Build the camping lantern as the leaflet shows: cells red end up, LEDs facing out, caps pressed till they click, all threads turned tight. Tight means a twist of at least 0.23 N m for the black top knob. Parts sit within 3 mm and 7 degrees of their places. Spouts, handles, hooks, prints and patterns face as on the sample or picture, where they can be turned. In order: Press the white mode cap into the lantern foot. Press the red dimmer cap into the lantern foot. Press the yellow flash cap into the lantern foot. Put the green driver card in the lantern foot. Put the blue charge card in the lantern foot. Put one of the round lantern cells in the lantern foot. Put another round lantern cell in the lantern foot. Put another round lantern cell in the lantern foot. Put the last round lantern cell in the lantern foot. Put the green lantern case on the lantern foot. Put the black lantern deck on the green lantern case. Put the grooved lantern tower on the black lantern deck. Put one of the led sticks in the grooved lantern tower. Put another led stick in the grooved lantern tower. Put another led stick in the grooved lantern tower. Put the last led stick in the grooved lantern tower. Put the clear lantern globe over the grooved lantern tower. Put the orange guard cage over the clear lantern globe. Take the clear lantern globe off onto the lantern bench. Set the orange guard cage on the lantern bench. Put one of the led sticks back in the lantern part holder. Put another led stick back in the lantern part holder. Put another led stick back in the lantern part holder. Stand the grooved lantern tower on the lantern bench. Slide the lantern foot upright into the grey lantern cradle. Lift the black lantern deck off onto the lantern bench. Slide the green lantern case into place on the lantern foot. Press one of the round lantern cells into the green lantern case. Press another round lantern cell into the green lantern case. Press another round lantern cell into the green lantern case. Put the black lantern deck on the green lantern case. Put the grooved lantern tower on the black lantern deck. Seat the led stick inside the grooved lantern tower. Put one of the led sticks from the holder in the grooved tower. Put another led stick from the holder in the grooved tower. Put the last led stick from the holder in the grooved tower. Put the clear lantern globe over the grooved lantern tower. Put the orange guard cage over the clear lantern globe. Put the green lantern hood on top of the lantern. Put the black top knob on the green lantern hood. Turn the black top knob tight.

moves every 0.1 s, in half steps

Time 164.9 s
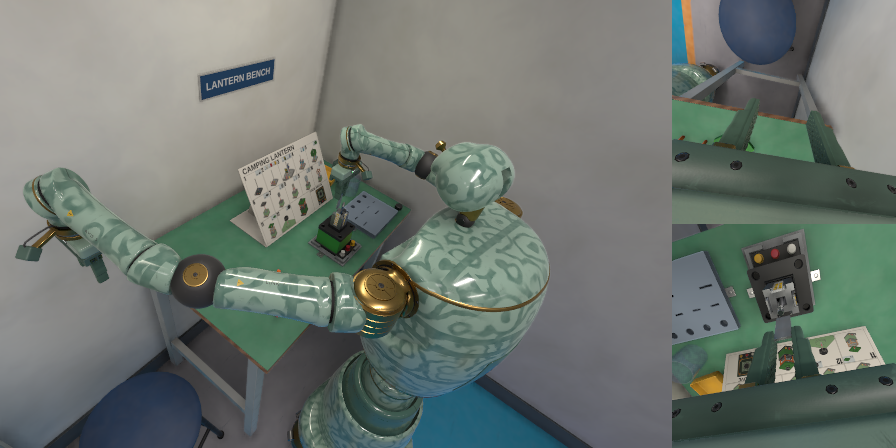C542 R537677475500600500442500418018e605642490 L400670366500600500418500557054e466628340

R500512498
R502508500
hold
hold
hold
R502504498502500498500
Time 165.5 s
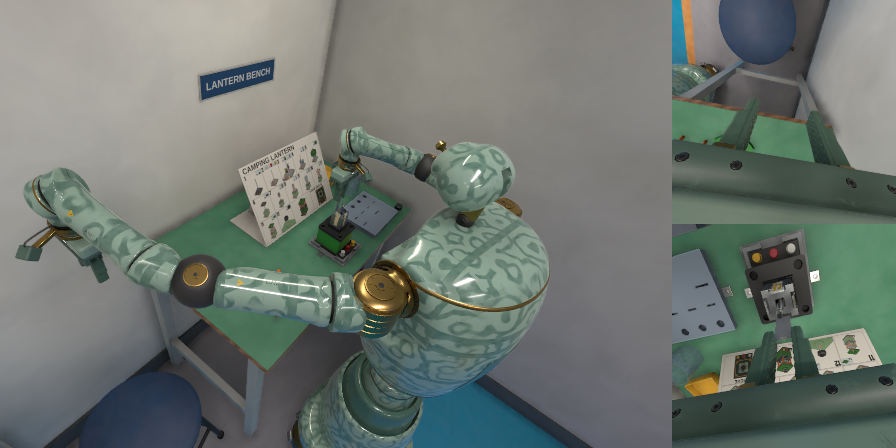C542 R537679475500600500443500418018e605644490 L400670366500600500418500557054e466628340

R502510498
R500512498
R500510500
R502506500
hold
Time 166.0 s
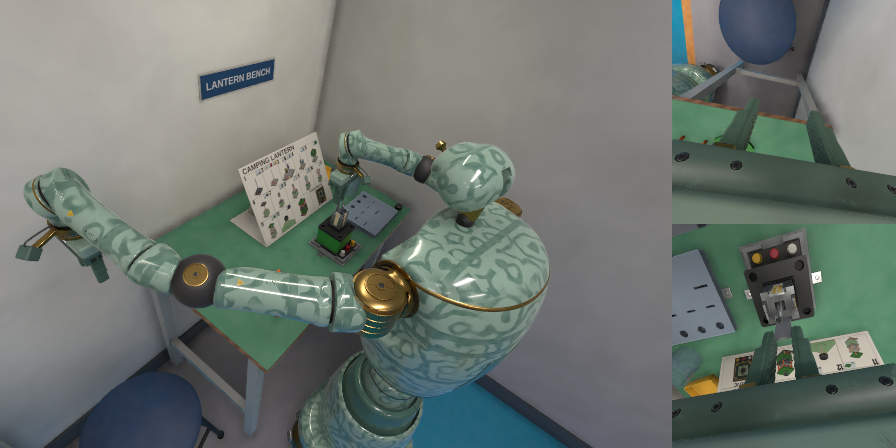C542 R537681475501600500443501418018e605645490 L400670366500600500418500557054e466628340

hold
hold
hold
hold
hold
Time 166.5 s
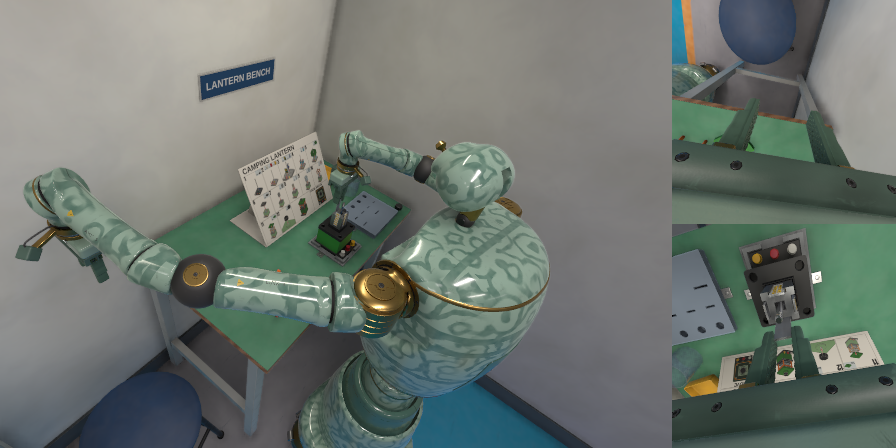C542 R537681475501600500443501418018e605645490 L400670366500600500418500557054e466628340

R502512500
R502526500
R502538500
R502542500
R502534498e502536490
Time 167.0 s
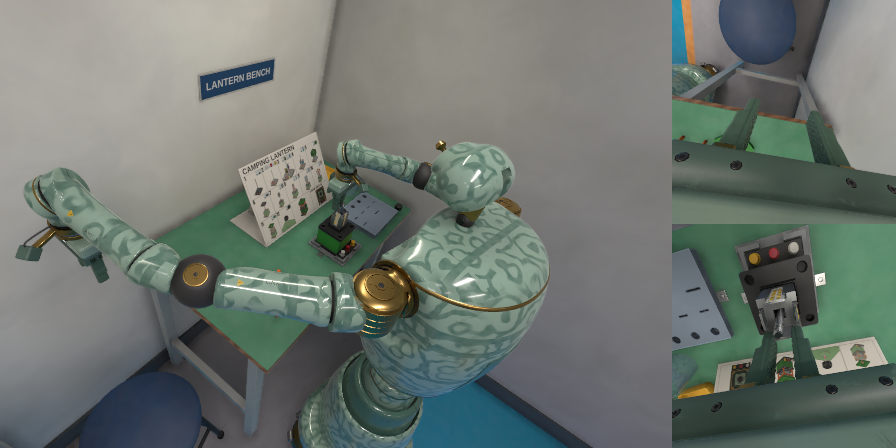C542 R537690475501600500443501418018e606651489 L400670366500600500418500557054e466628340

R500522498e501526492
R500510500
hold
hold
hold
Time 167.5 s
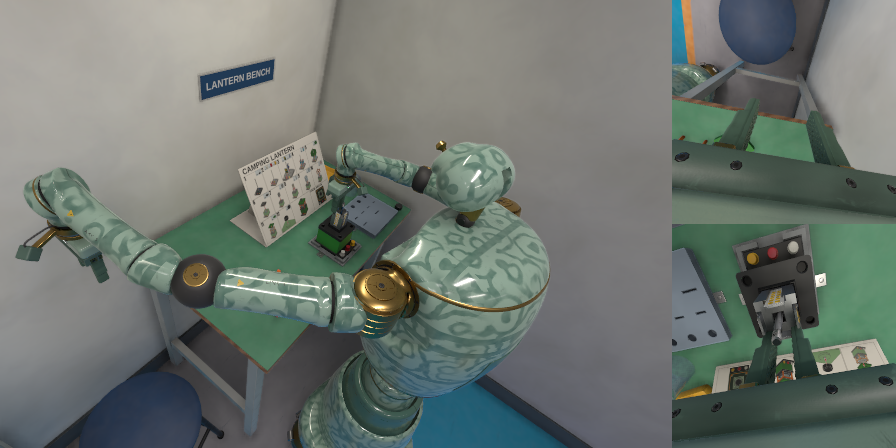C542 R537691475501600500443501418018e606654488 L400670366500600500418500557054e466628340

hold
hold
hold
R502504500500500500510
R502504500500500500508
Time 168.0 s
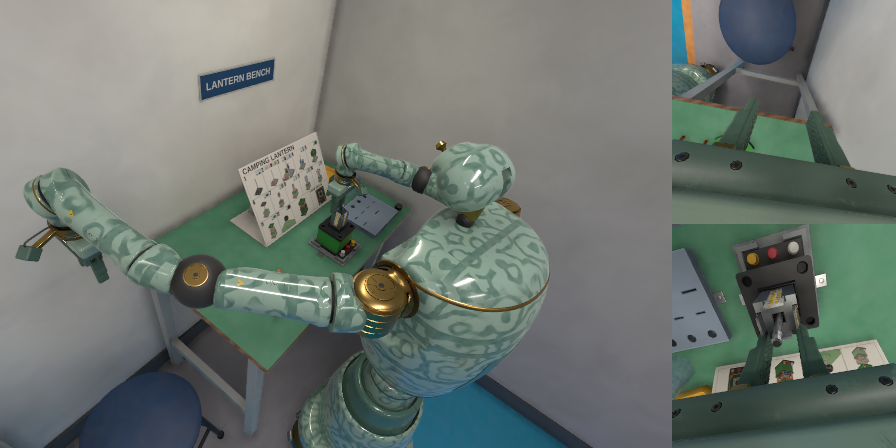C542 R537692475501600500443501418027e606655488 L400670366500600500418500557054e466628340

hold
hold
hold
hold
hold
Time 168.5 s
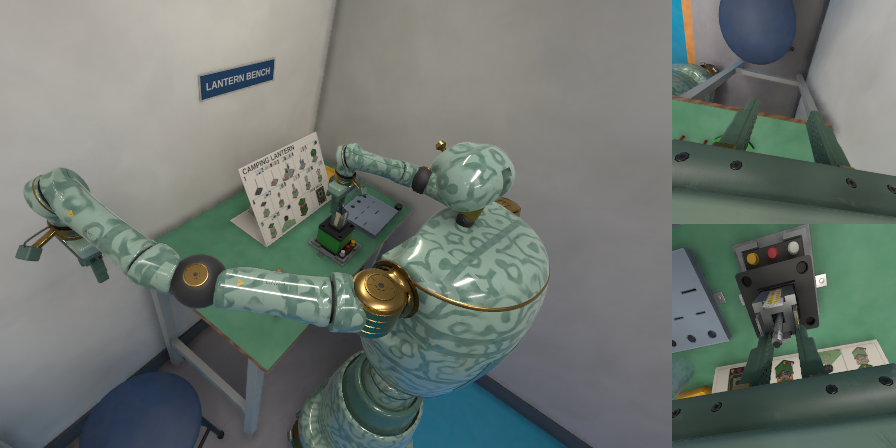C542 R537692475501600500443501418026e606655488 L400670366500600500418500557054e466628340

hold
R500484500
R500472502
R504470516500502502500
R511474533502506502540
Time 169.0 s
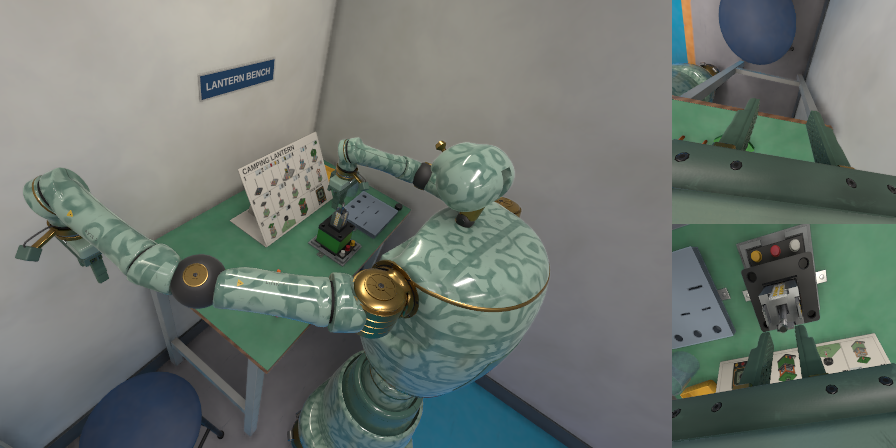C542 R538687477500600501442501419026e606651489 L400670366500600500418500557054e466628340

R518478562503512504540
R522484588505516507540
R526490601505518509531
R529494607507520507500
R529500609507520507500e529514504
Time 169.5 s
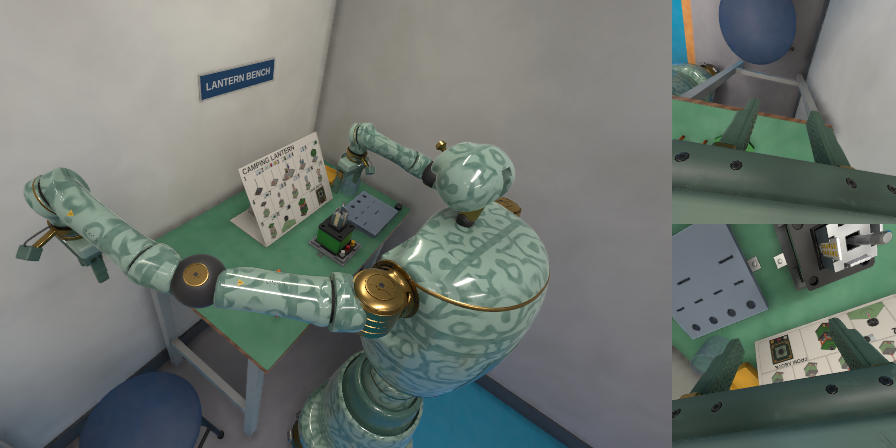C542 R544684500495600505431500428096e616650492 L400670366500600500418500557054e466628340

R527502609509520509500
R529506611509520507500
R529510609509520507500
R527516609509520507500
R527520609511520506500
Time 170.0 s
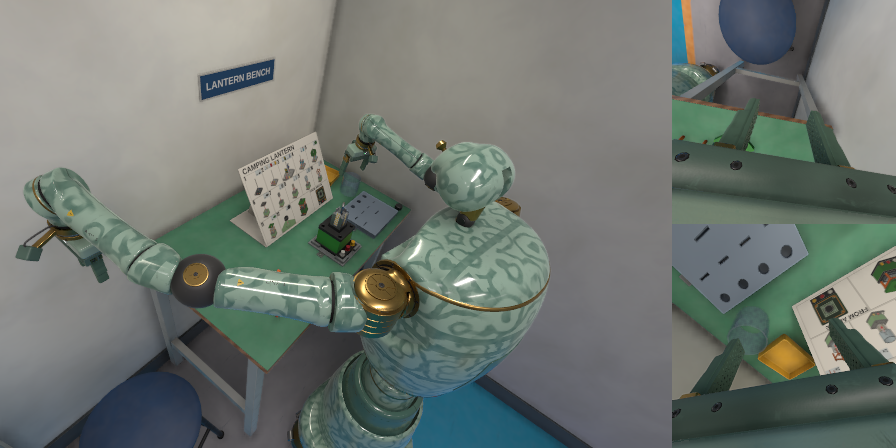C542 R553687533491599514417500443096e620653492 L400670366500600500418500557054e466628340

R526530605511518506500
R525540599511518506500
R522556588509516505500
R518568574509514505500
R509566545507508503500
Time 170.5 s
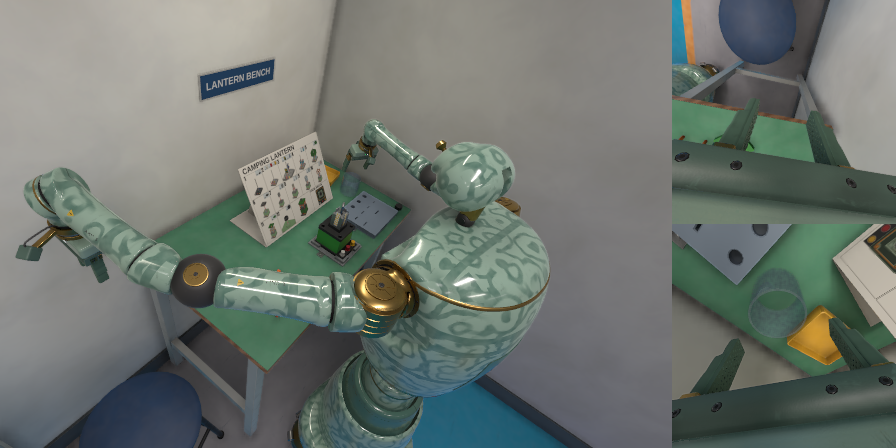C542 R560702556490597522410500456096e616653491 L400670366500600500418500557054e466628340

R505556519504504501500
R499538506
R498520500
R500508498
hold
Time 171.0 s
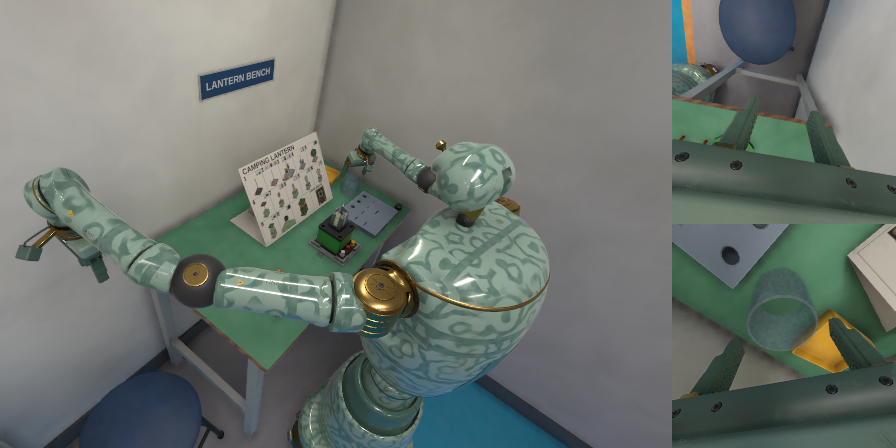C542 R560709557490597523410501457096e614655490 L400670366500600500418500557054e466628340

R500498500
hold
hold
R500508500
R502518500
R502530498
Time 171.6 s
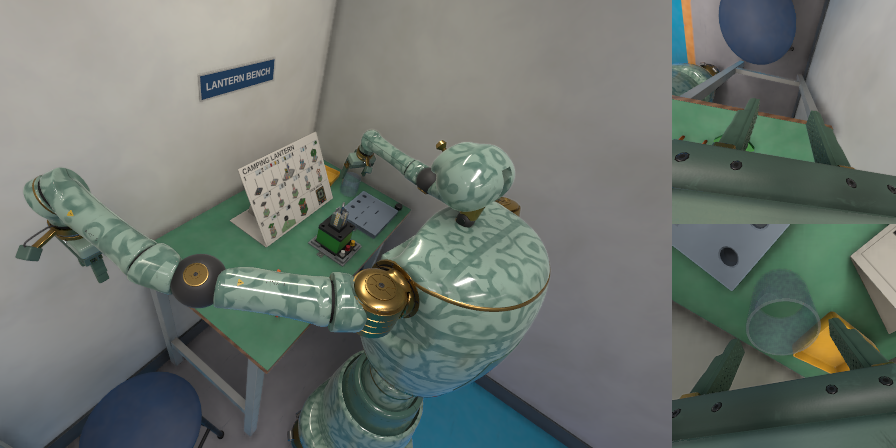C542 R560712557490597523410501457096e613656490 L400670366500600500418500557054e466628340

R500534498
R500530498
R502522500
R502512500
hold
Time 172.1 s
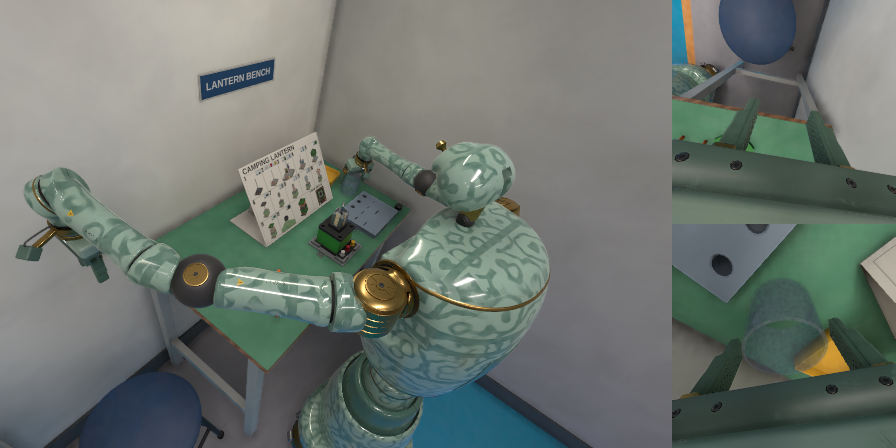C542 R560718557490597523410501457096e611657488 L400670366500600500418500557054e466628340

hold
R500498498500500500483
hold
hold
R500498500500500500497
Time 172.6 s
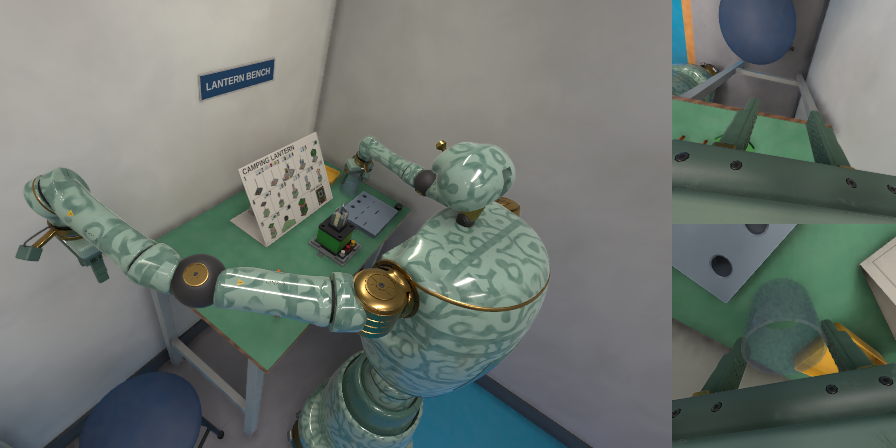C542 R560718557490597523410501457080e611658488 L400670366500600500418500557054e466628340

hold
hold
R502498500500500502496
R502498500500500502509
hold
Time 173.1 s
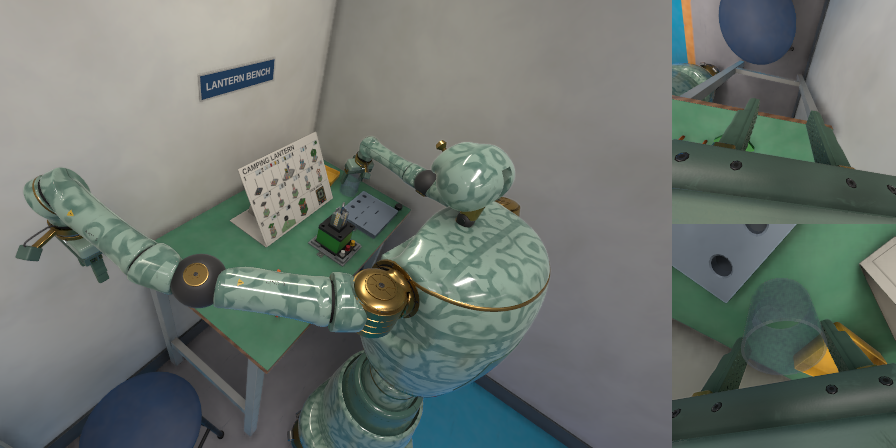C542 R560718557489597523410500457080e612658488 L400670366500600500418500557054e466628340

hold
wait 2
R500486500
R500468498
R501440496
R500416490500502498500
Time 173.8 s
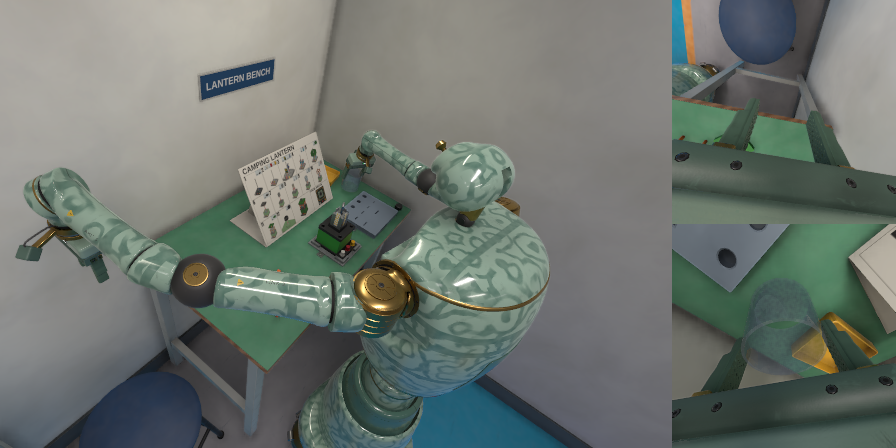C542 R560709557489597524410500457080e614657490 L400670366500600500418500557054e466628340

R499400482500504498500
R498396474500506500500
R494398462500510500500
R492402451500514498500e510472511
R489410439500516498500
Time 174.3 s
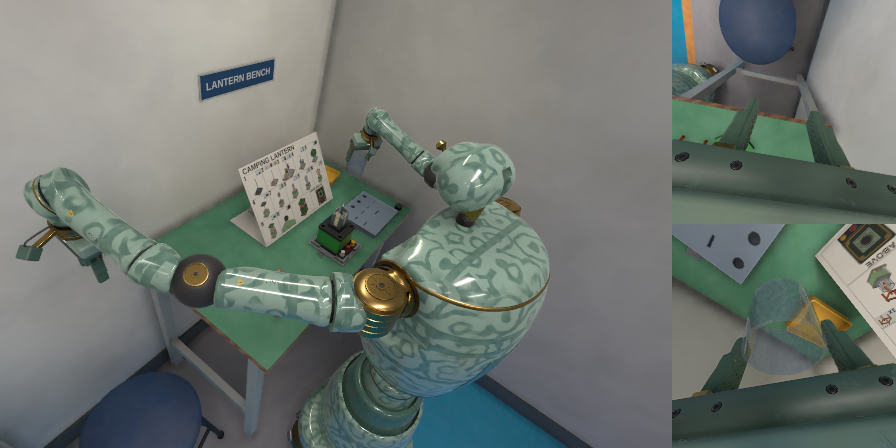C542 R558682547492596526406501466080e619651493 L400670366500600500418500557054e466628340

R487418429498518500500
R486428419498522500500
R484440411498524498500
R483450403498524498500
R480458400498526500500
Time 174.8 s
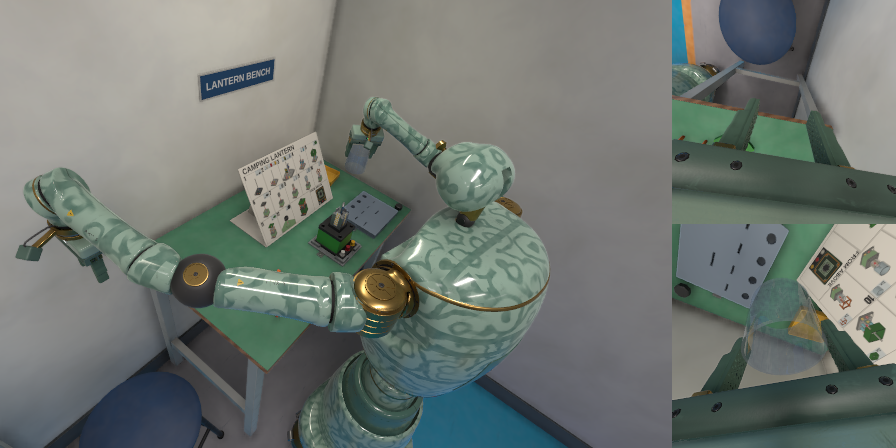C542 R553665524496596527401500486080e620642495 L400670366500600500418500557054e466628340

R482468396498528500500e497428507
R482478394498528500500e488426502
R484486393496530501500
R483492391496530499500
R481498392498530498500
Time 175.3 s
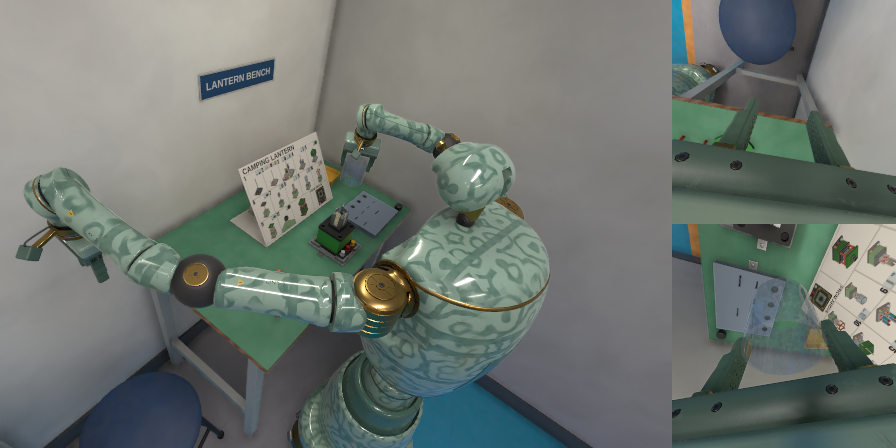C542 R547660496503596526401499513080e616625495 L400670366500600500418500557054e466628340

R479504392498530500500
R480510400498528500500
R484516411498524500500
R490524437498516500500e465498485
R495530464500508500500e479516493
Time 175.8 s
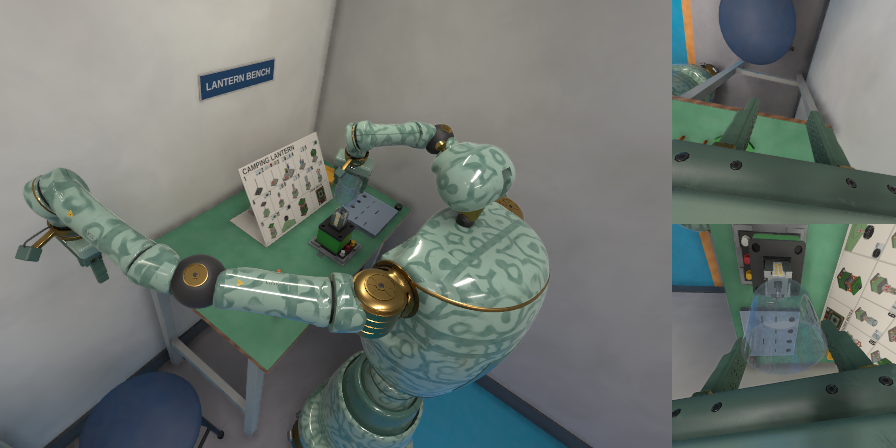C542 R542665474508597524406499533080e605617490 L400670366500600500418500557054e466628340

R498540486500504500500
R501542496
R502532498
R502516500
R500506500
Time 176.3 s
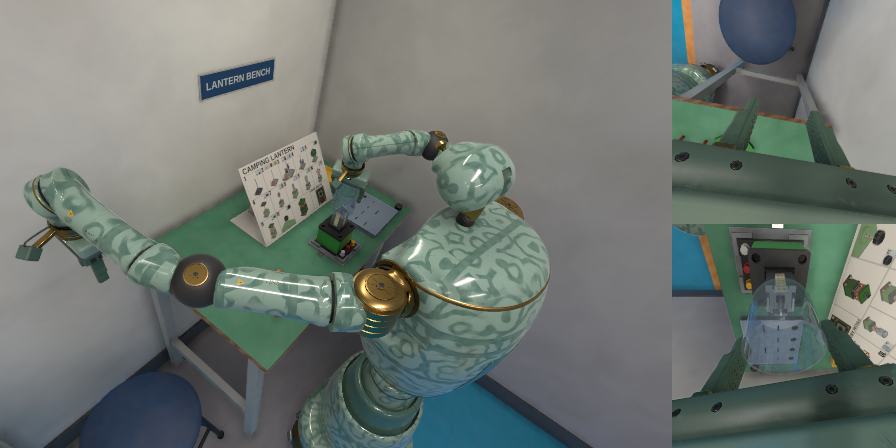C542 R542673473508597525406499534080e603623490 L400670366500600500418500557054e466628340

hold
hold
hold
R502510500
R502524498
R502542498
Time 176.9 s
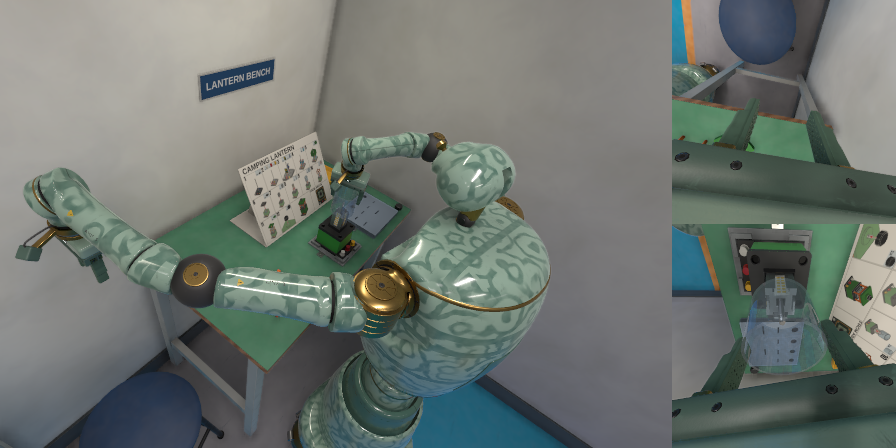C542 R542676473508597525406499534080e603625490 L400670366500600500418500557054e466628340

R500556500
R500560500
R502556500e502554500
R502542500e504544499
R502528500e504526499
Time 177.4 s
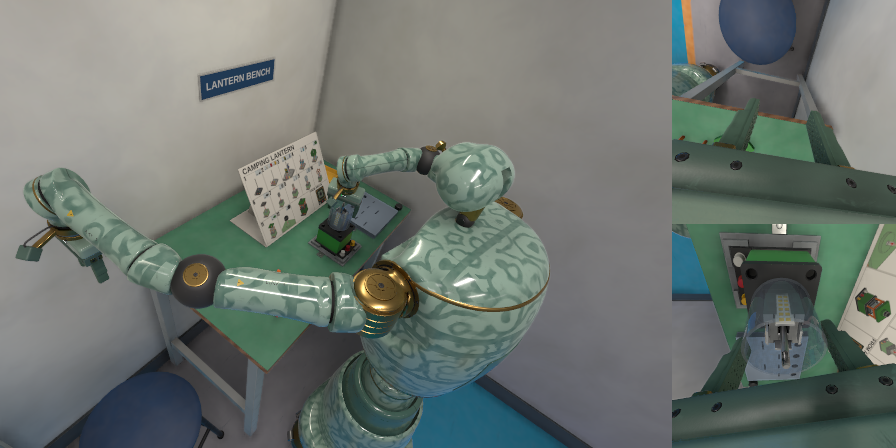C542 R542691473508597525406499534080e603638490 L400670366500600500418500557054e466628340

R500520498498500500500e502516500
R502516498
R502508500
R502502500
hold
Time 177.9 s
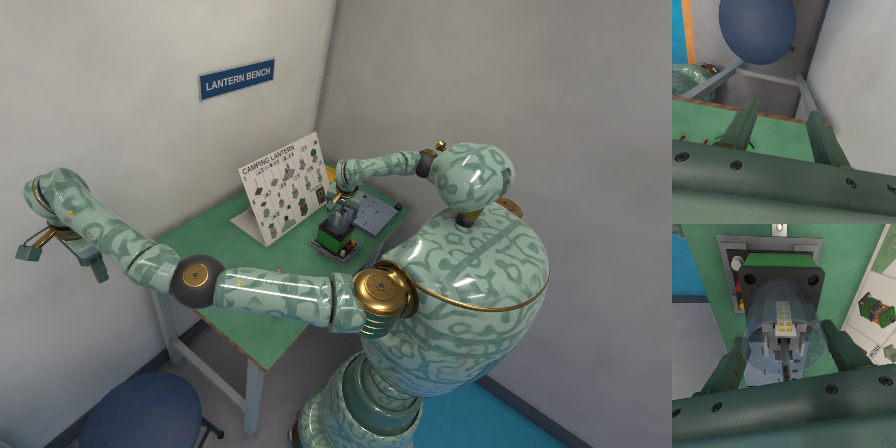C542 R542694473508597524406499534080e603640490 L400670366500600500418500557054e466628340

R500502500500500500500
hold
hold
hold
hold
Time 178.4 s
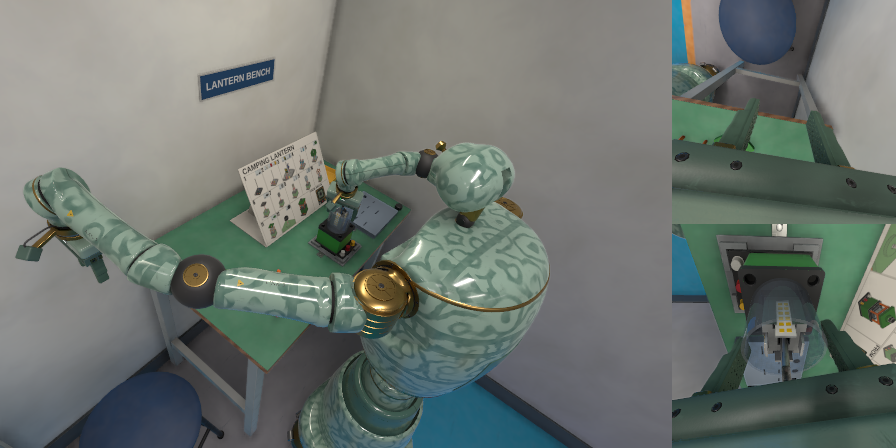C542 R542694473508597524406499534080e603640490 L400670366500600500418500557054e466629340

R502502500500500500515
hold
hold
hold
hold
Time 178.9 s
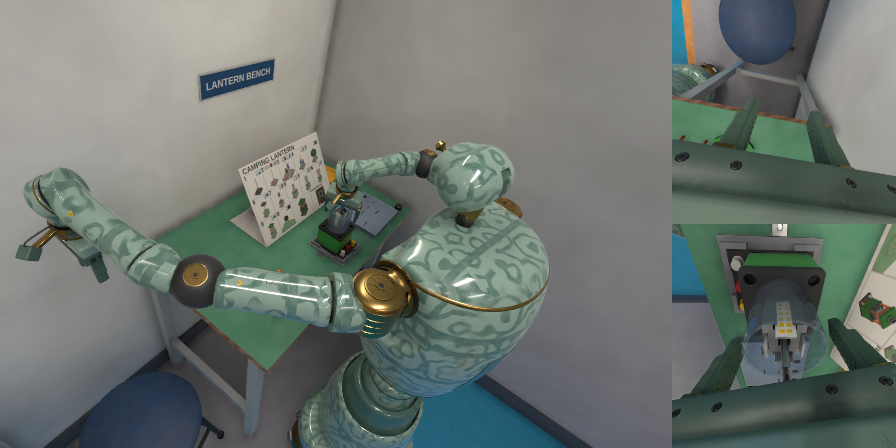C542 R542694473508597524406500534095e603640490 L400670366500600500418500557054e466629340

hold
hold
hold
hold
R500488500
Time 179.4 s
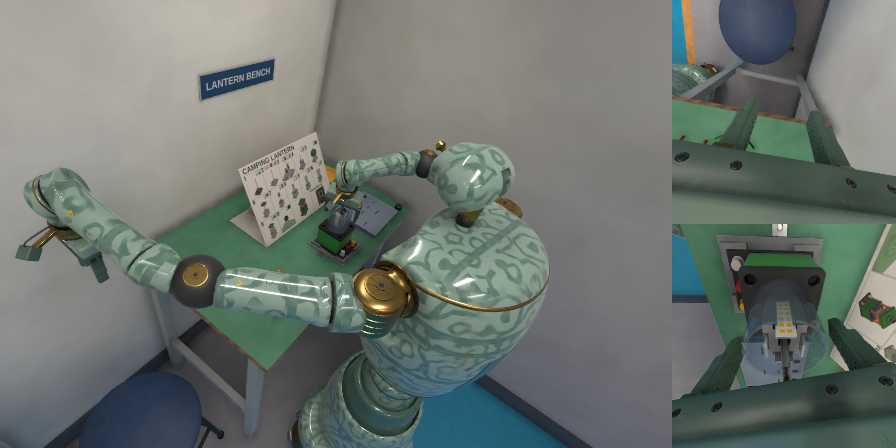C542 R542694473508597524406500534095e603640490 L400670366500600500418500557054e466629340

R500474500
R502456498
R501444492498500500500
R499454466490500504500
R498472436481500507500
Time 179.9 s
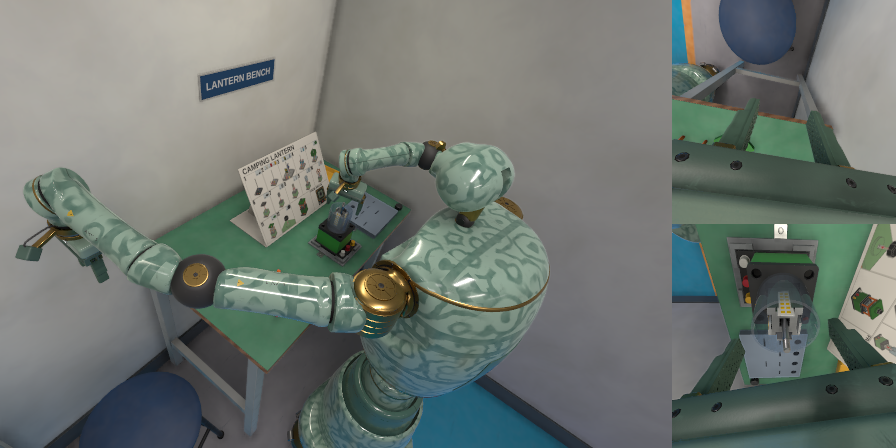C542 R542684469507598521406499534095e603632490 L400670366500600500418500557054e466628340

R497502415475500508500
R496528412473500510500
R498554432479500507500e499570492
R497564456484500504500
R499554478
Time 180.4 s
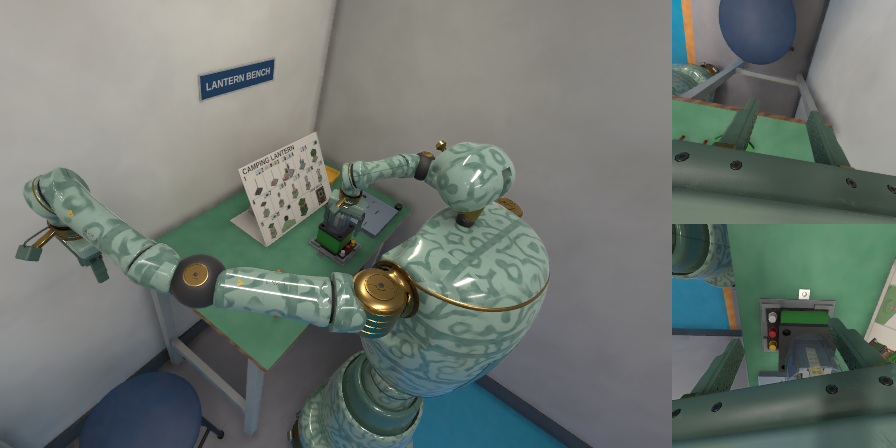C542 R540691452500600503406499534095e601644488 L400670366500600500418500557054e466628340

R501534492
R502516498
hold
hold
hold
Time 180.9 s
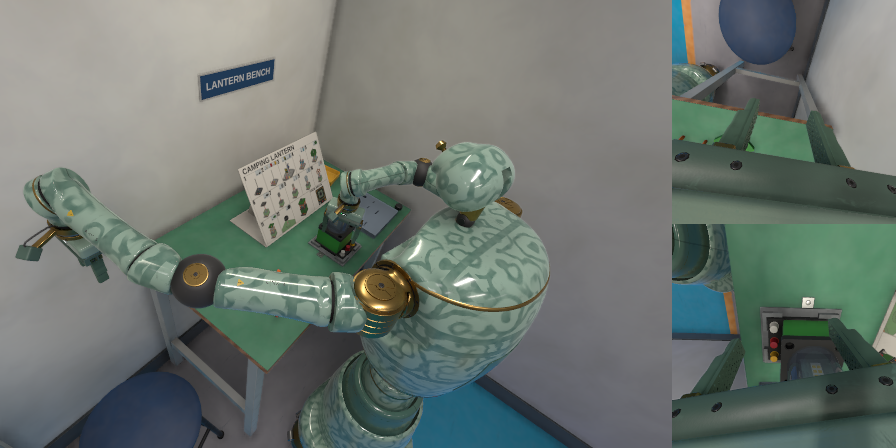C542 R540698450500600501406499534095e602647488 L400670366500600500418500557054e466628340

B499503500
B497511500
B494521499
R497498494500500500500 B492529499
B491533499
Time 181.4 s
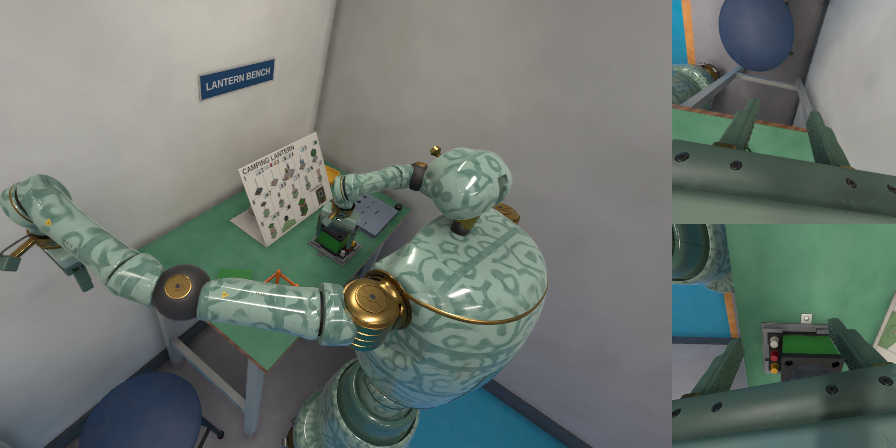C542 R535697441499600500406499534095e597648481 L394670358500600500418500557054e461628333

B491532499
B493526499
B495517500
hold
hold
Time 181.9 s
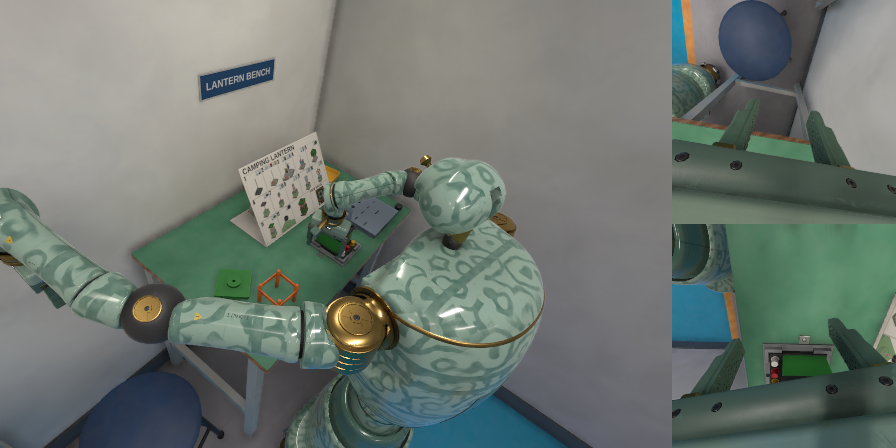C542 R529697433500600501406499534095e591648471 L388670350500600500418500557054e454628323

hold
hold
hold
hold
hold
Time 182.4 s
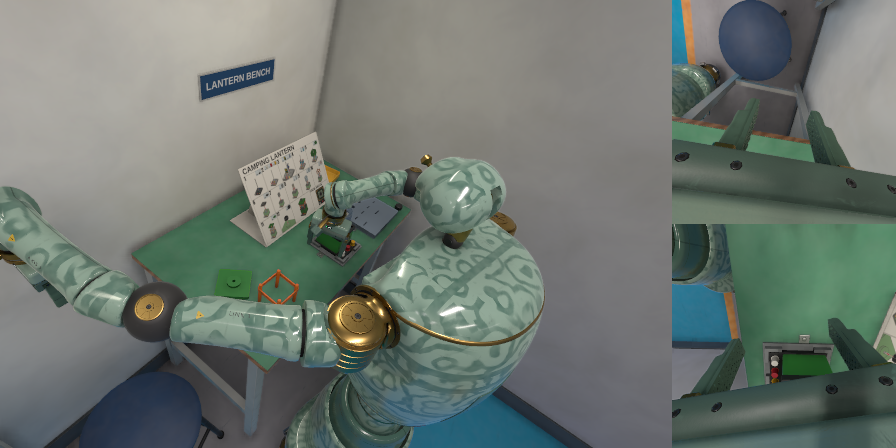C542 R529698433500600500406499534095e591648471 L388670350500600500418500557054e454628323

R495492493500502500509
R485486482500504500500
R467484467500510500500
R450486449500514500500
R437492435500518500500
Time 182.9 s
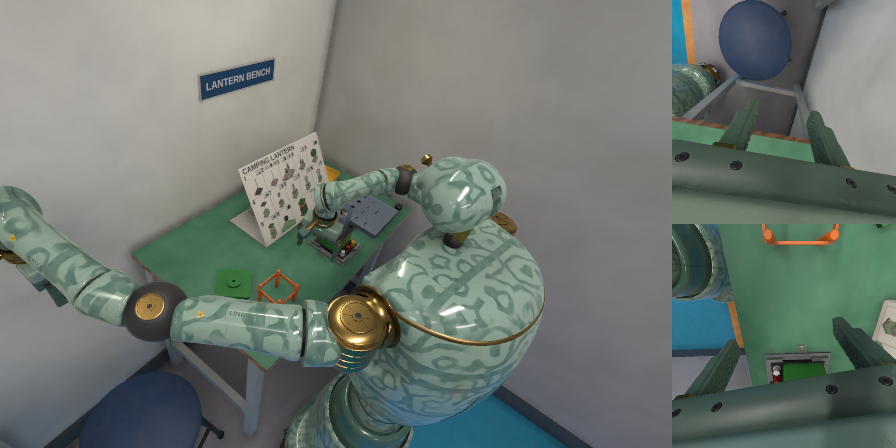C542 R520694424500600500409500542104e582644467 L388670350500600500418500557054e454628323

R430498428500520502500
R430506426500520502500e427502432
R432514428500520502500e434512427
R435528433500518502500
R442540442500514502500
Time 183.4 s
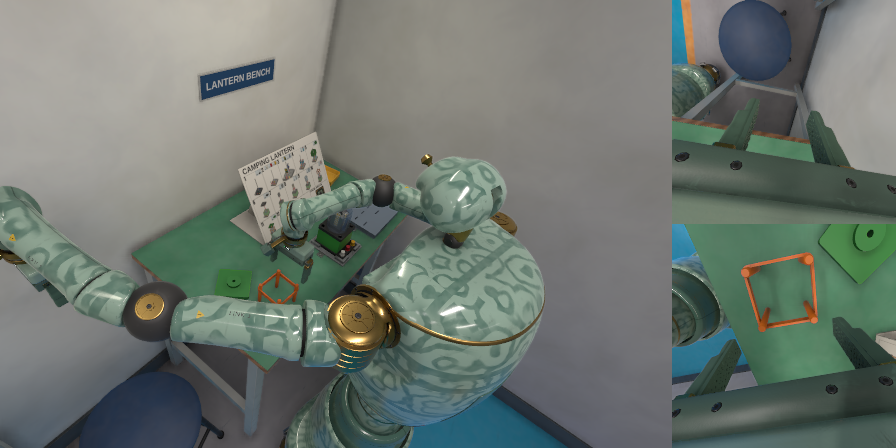C542 R502699406500600501418500558104e563644448 L388670350500600500418500557054e454628323

R464546461498510502500
R485542484
R497530496
R500516498
R500506500
